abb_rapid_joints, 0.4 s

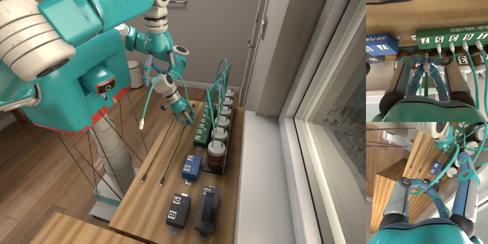R joints 115 40 -76 91 120 -93 93, 402 -46 414, -1 3 -100, 96 -28 -2, 1, tips 0 -6 113, 75 0 122, 0 8 113, -75 0 122. L joints 63 29 -70 111 36 -94 38, 460 68 129, 52 0 -85, -55 77 -34, 7, tips 0 11 122, 12 0 123, 0 -9 122, -9 0 122. Torso joints 472. Base. Camera 628 -539 672, -24 72 -66, 96 29 -4
T_ROB_R: MoveAbsJ [115.1,40.0,-75.9,90.5,119.6,-93.4,93.2], vmax, fine, tool0;
T_ROB_R: g_MoveTo 0.7;
T_ROB_R: Set_thumb [0.0,-6.3,113.1];
T_ROB_R: Set_index [75.3,0.0,121.8];
T_ROB_R: Set_middle [0.0,7.8,113.3];
T_ROB_R: Set_ring [-75.2,0.0,121.7];
T_ROB_L: MoveAbsJ [63.3,29.3,-69.9,111.0,36.3,-93.7,38.1], vmax, fine, tool0;
T_ROB_L: g_MoveTo 6.6;
T_ROB_L: Set_thumb [0.0,10.9,122.3];
T_ROB_L: Set_index [12.0,0.0,122.5];
T_ROB_L: Set_middle [0.0,-9.1,122.3];
T_ROB_L: Set_ring [-8.6,0.0,121.9];
Set_torso [472.3];
Set_base [0.0,0.0,0.0];

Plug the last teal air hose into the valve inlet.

T_ROB_R: MoveAbsJ [109.5,42.9,-78.9,92.6,115.5,-91.3,92.3], vmax, fine, tool0;
T_ROB_R: g_MoveTo 0.0;
T_ROB_R: Set_thumb [0.0,3.4,105.5];
T_ROB_R: Set_index [75.0,0.0,121.9];
T_ROB_R: Set_middle [0.0,-6.9,102.2];
T_ROB_R: Set_ring [-75.3,0.0,121.7];
T_ROB_L: MoveAbsJ [64.9,27.5,-65.6,96.6,46.8,-87.8,27.7], vmax, fine, tool0;
T_ROB_L: g_MoveTo 0.0;
T_ROB_L: Set_thumb [0.0,-9.9,107.6];
T_ROB_L: Set_index [-18.1,2.0,99.5];
T_ROB_L: Set_middle [2.0,18.0,102.3];
T_ROB_L: Set_ring [16.4,2.0,102.9];
Set_base [0.1,0.0,0.0];
